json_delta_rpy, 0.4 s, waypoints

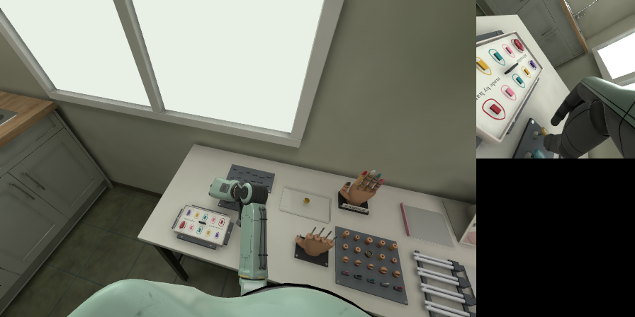R 410 412 61, 33 22 -92, -35 93 10, 7, tips 19 37 149, 21 75 150, 8 52 89, -13 48 80. Base. Head 41 49. Camera 89 52 847, 50 44 -75, 66 -75 0

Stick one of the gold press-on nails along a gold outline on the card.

{"arm": {"position": {"x": -0.8, "y": 0.7, "z": -16.4}, "rotation": {"roll": 0.1, "pitch": -0.1, "yaw": -0.1}, "thumb": {"thumb_x": -0.2, "thumb_y": -0.3, "thumb_z": -0.6}, "index": {"index_x": -0.3, "index_y": -0.1, "index_z": -0.1}, "middle": {"middle_x": -0.1, "middle_y": 0.1, "middle_z": 0.2}, "ring": {"ring_x": 0.0, "ring_y": 0.0, "ring_z": 0.1}}, "head": {"pan": -0.1, "tilt": 0.0}}
